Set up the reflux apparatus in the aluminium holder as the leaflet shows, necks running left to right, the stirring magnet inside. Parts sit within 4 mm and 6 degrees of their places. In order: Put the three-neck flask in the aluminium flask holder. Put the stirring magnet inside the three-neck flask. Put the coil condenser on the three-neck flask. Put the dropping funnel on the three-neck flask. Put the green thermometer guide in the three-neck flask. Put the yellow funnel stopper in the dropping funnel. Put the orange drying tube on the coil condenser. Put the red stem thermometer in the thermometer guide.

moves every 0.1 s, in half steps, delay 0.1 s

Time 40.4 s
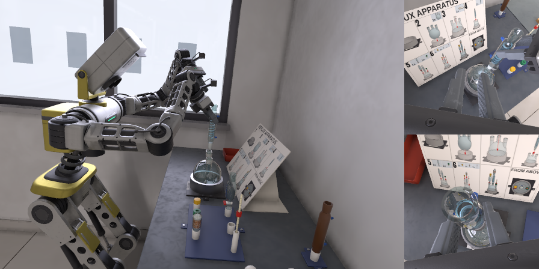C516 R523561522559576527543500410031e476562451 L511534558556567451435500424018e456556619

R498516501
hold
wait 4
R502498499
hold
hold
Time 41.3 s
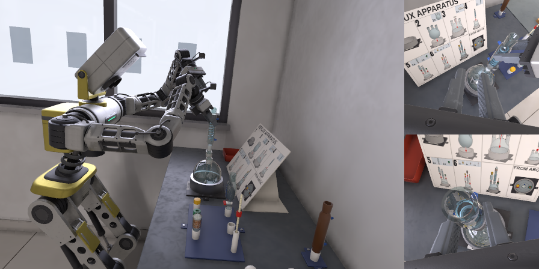C516 R523563522558576528543500410031e476563450 L511534558556567451435500424018e456556619

hold
R500502500
R500506500
R498510501
R498510501500498500500
R500512500
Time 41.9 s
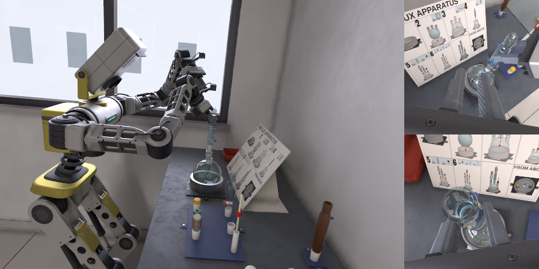C516 R523565522558576528543500410031e476564450 L511534558556567451435500424018e456556619

R500512500
R500510500e500514503
R500510500
R500510500
R499510498
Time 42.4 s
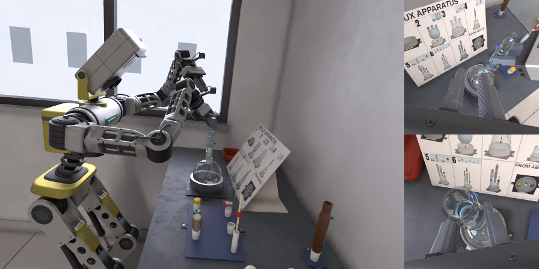C516 R523568522558576528544500410031e476567450 L511534558556567451435500424018e456556618

R499510498
R500510500
R500510500
R500512500
R500508500
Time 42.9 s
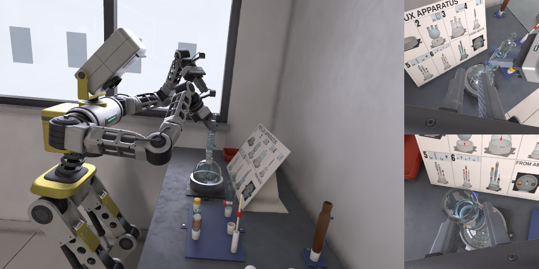C516 R523571522558576528544500410031e476569449 L511534558556567451435500424018e456556618

R500504500
hold
hold
R500502500500500500515
hold
hold
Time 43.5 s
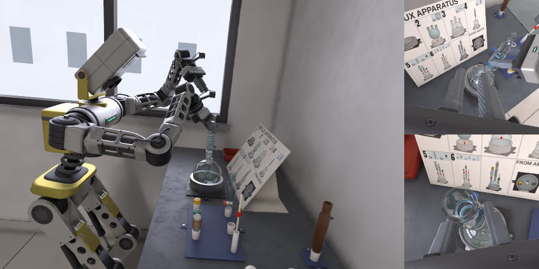C516 R523572522558576528544500410046e476570449 L511534558556567451435500424018e456556618

hold
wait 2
R488484494
R476468488
R469458485e501470484
R468462484e500464480 L500500497
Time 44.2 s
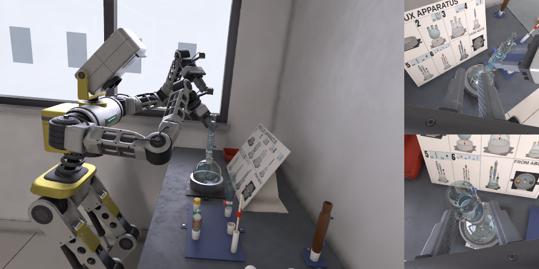C516 R519566520559576528544500410046e476566447 L511534558556567451435500424018e456556618

R472482476e499476471 L506506481
R479508465e495494456 L510514460
R485538446e490514436 L517520432501498502500
R485556429e481536417 L519520411501496502500
R485568419 L518518400503494500500
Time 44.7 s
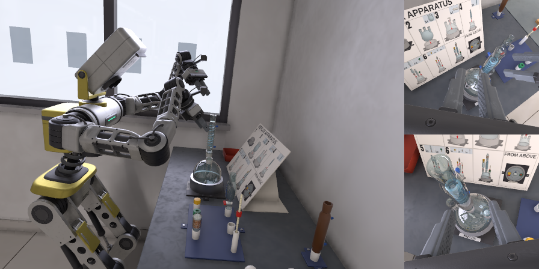C516 R513570509559576528543500410046e473567432 L514538544556568453436500423018e463555612

R486570418 L518518397
R486570418 L518522397500496500500
R488570417500502503494 L519524398501494502500
R490570416 L518528400501494502500
R491570414500502503500 L518534400501494502522
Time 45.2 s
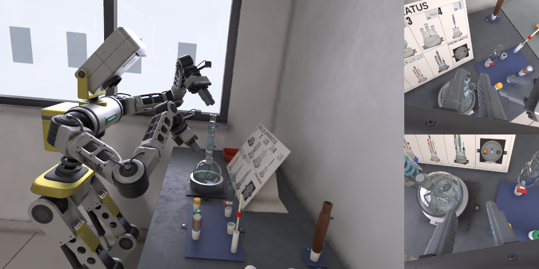C516 R509589486558576528543500410040e460581409 L519544516558569457439500420018e474552594

R491568414498504501500 L520542403501492502500
R491568414497504502500 L521548407501494502500
R491568414498504504500 L521556415501494502500
R490568416500504503500 L523564421501494502500
R490562423500504503500 L525572427500494500500
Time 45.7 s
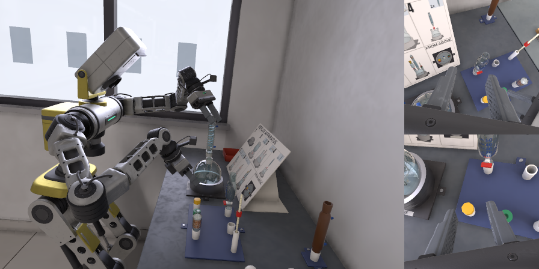C516 R507608463558578525540500408040e438586391 L524558492559571461445501417040e480554575

R492554432500504503500 L526580434500494500500
R494540452 L528586444500494503500
R496526468 L529588449500496503500
R498512484 L527584460501496502500
L523574468500496500500
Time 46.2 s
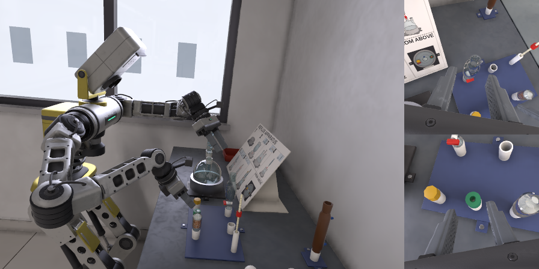C516 R505617451557579524538500408040e426583385 L532580477559572465449500414040e482563562

L519554478500496500500
L512534486
L505516494
hold
hold
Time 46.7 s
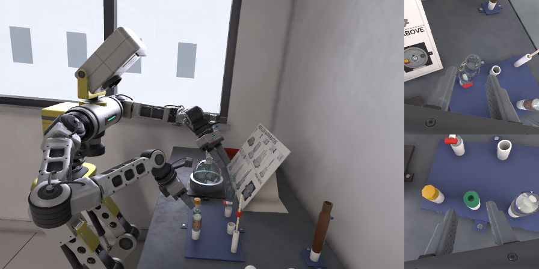C516 R505617451557579524538500408040e426583385 L535589473560572466450500413040e481567559

hold
L512514493
L525528487
L530534483
L528532484
L522530486
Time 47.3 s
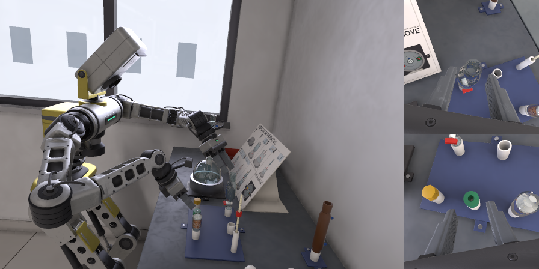C516 R505617451557579524538500407040e426584385 L539594470560573466450500413040e481570554

L519524488
L511512494
hold
hold
hold
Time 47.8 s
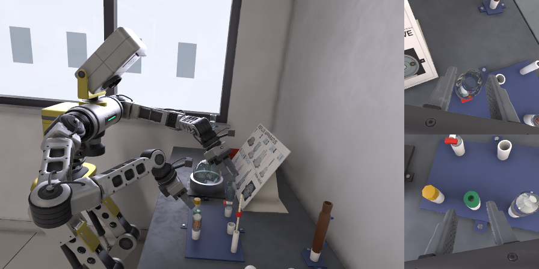C516 R505617451557579524538500408040e426584385 L543598469560572466450500413040e480571552

L500500500500500500460
hold
hold
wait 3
L500480500
L500460500
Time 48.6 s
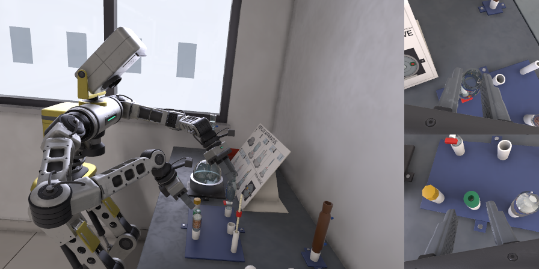C516 R505617451557579524538500408040e426584385 L543598469560573466450500413025e481570552

L500440500
L502430503
L507418520
L513414540
L519416558
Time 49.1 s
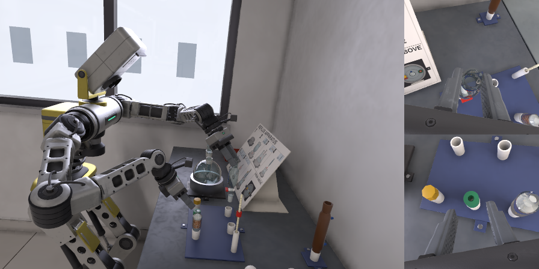C516 R505617451557579524538500407040e426584385 L544580471560573466450500413025e481560553

L517422567
L516428575
L514436582
L510444587
L504450592
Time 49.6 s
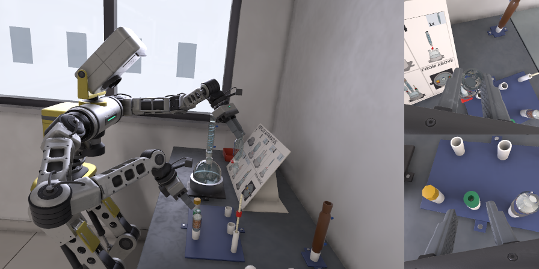C516 R505617451557579524538500408040e426583385 L548561491560572466450500413025e481552567

L496458595
L490464597
L478474598
L464484596
L448494588
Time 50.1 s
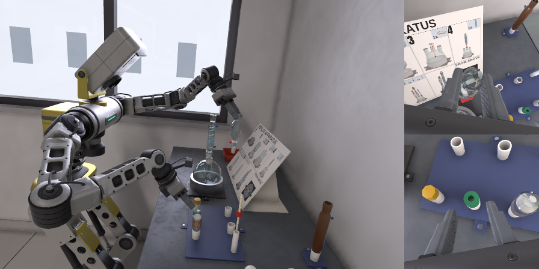C516 R505617451557579524538500408040e426583385 L545551517560572466450500413025e477552588

L434502576
L423510554
L421514531
L435518513
L456520501
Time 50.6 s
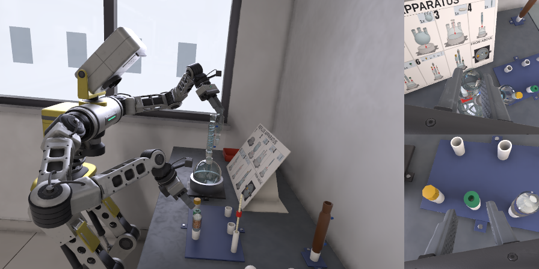C516 R505617451557579524538500408040e426583385 L526552533560572466450501413025e469556605

L478524497
L493526498
L499518498
hold
hold
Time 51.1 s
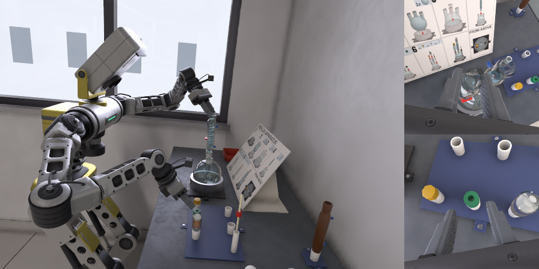C516 R505617451557579524538500408040e426584385 L522558532560573466450500413025e467559606

L500500500
L500504500500498500500
L500508500
L502510499
L500510500
L500510500
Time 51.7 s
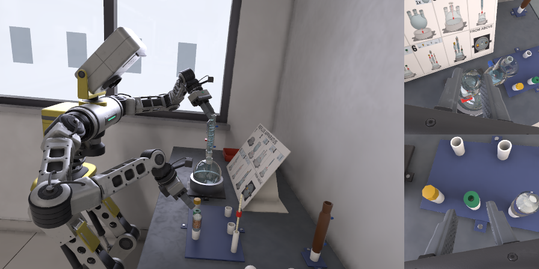C516 R505617451557579524538500408040e426584385 L522559532560573467451500413025e467560607

L500510500
L501512502
L501512502
L500510500
L499510498
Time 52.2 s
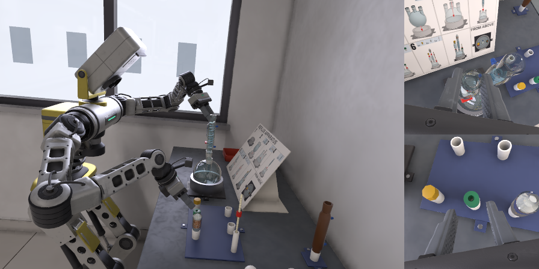C516 R505617451557579524538500408040e426584385 L522562533560573467451500413025e467561608

L500510500
L500510500
L500510500
L500510500
L500506500
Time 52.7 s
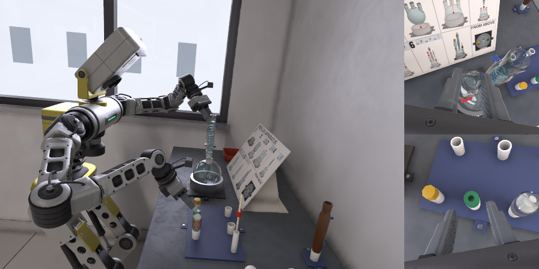C516 R505617451557579524538500408040e426584385 L522565533560573467451500413025e466563608

hold
hold
R511516504498500501500
R522532509
R527540513 L500500500
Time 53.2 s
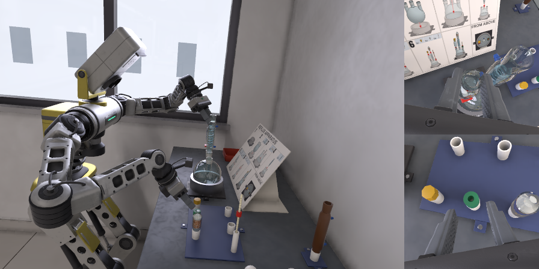C516 R506619452557579523538500408040e428586386 L522566533560573467451500413025e466563608

R527538513
R523532511
R518526507
R510514503
hold
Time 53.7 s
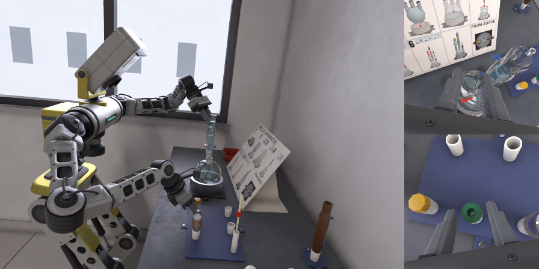C516 R512628454556579523538500407040e432591390 L522566533560573467451500413025e466563608

hold
R500500500500500500460 L500500500500500500510
L500500500500500500506
hold
hold
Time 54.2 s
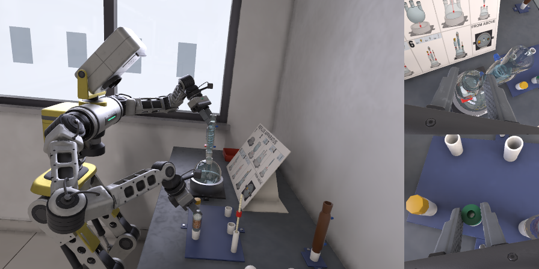C516 R513628454557579523538500408025e432591390 L522566533560573467451500413035e466563608

hold
hold
hold
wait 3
R500480500 L489488506
R500460500 L477472512
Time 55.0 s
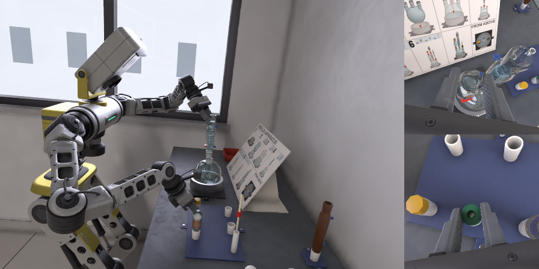C516 R512628454556579523538500408025e432590390 L522566533560573467451500413031e466563609

R501442502 L468460517
R502436506 L468460521
R505430524e536480511 L479472528499502498500
R508428544 L493484540499506498500
R512428563 L511498559498514497500
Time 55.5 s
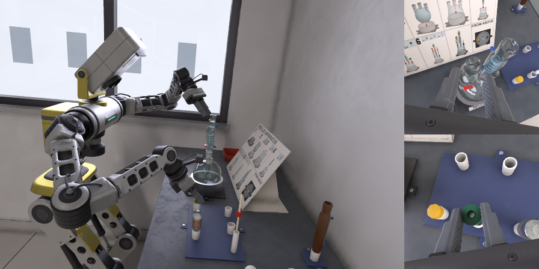C516 R513611458557579523538500408025e440586392 L515557539560572466450501413031e461560614

R516432575 L524508577495518494500
R516438582 L524512579495518494500
R518442584 L521510572495516494500
R516446585 L515508551496512495500
R516450588 L511506534
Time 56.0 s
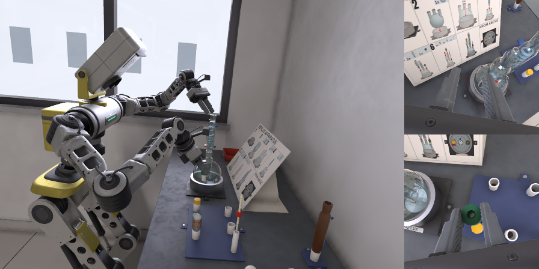C516 R518594479556579523538500408025e460581410 L521559557558567454438500422031e449566625

R515456591 L506502515500502500500
R515464594
R512472590502498499500 L500502500
R511480582
R508492561
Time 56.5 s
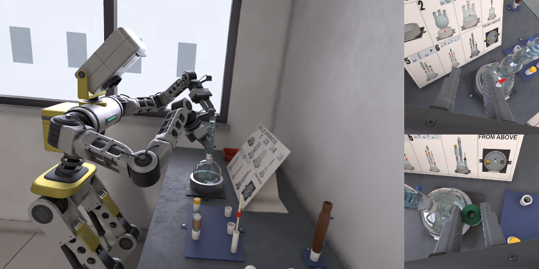C516 R522584503556579524539500408025e472574431 L522559560557567453436500423031e448566625

R505504541
R503518518
R501524504
R500516500
hold
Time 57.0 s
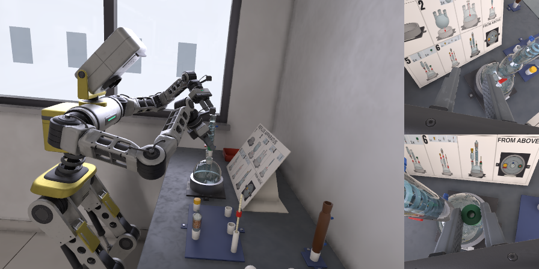C516 R523587510556579524539500408025e473575435 L522559560557567453437500423031e448566625

hold
R499504498
R499508498498500501500
R500510500
R500510500
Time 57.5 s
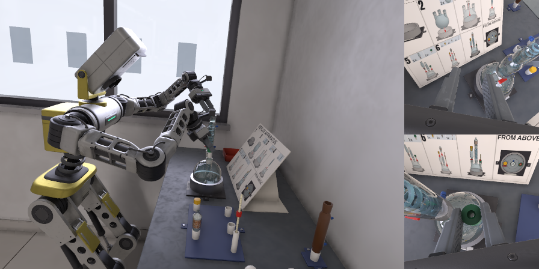C516 R522589510556579523539500408025e473576435 L522559560557567453437500423031e448566625

R500512500
R500512500
R500510500
R500510500
R500510500
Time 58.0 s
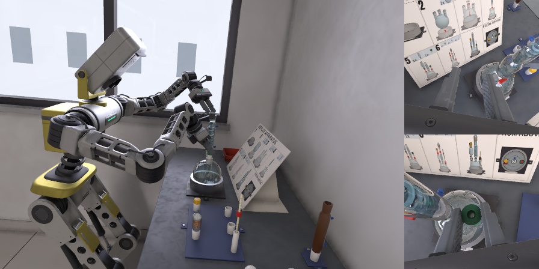C516 R522592510556579523539500408025e472578434 L522559560557567453437500423031e448566625

R500512500
R500512500
R500512500
R500510500
R500510500
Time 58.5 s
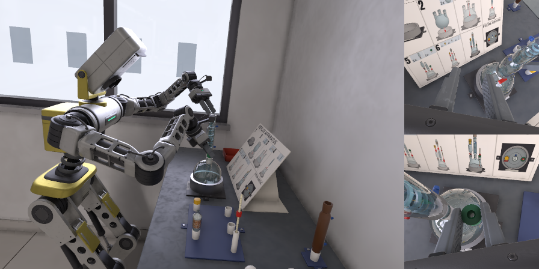C516 R522595510556579523539500408025e472579434 L522559560557567453437500423031e448566625

R500508500
hold
hold
R500502500500500500510
R500502500500500500506
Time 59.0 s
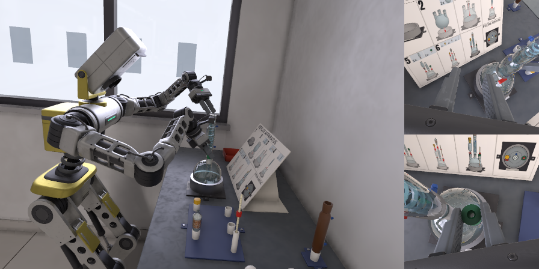C516 R522596510556579524539500408035e472580434 L522559560557567453437500423031e448566625

hold
hold
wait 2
R489484496 L490508487500498500500
R477470489 L480520473501494502500
R470458487 L467534455502492503500
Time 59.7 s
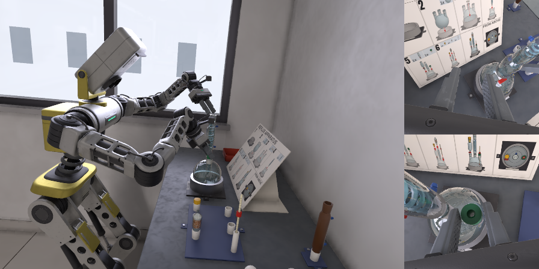C516 R521593510556579524539500408031e472579433 L520561559558567454437500422031e447566625

R468458484 L459544441504490505500
R471466471 L457552432504488505500
R477480452 L460556425504486505500
R481494427 L464560422502486506500
R480506410 L468560419502486506500
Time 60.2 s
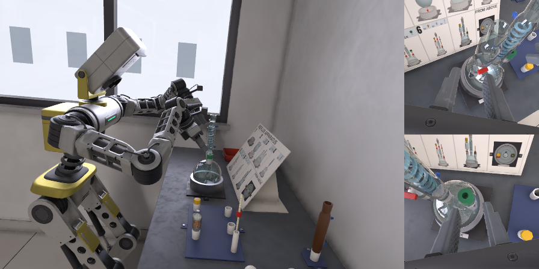C516 R513585501556579524539500408031e469576424 L510574542560571462446500416031e454569620

R482512399 L475560419503486508500
R484516398500500500500 L484558418505486506509
R485520399500502497500 L490560416504488505500
R484524402500502497513 L494560415502488506500
R484528402500502497500 L498558414502490506500
